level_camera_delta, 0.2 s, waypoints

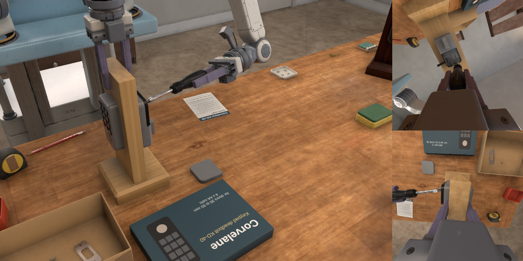R -165 364 664, 0 100 -1, -86 0 -51, 35. L -12 429 769, -73 2 -69, 65 -31 -70, 29. Camera 649, 0 60 80, 100 1 0

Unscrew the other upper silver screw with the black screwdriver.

R501507503500500501490 L496500499561498559490
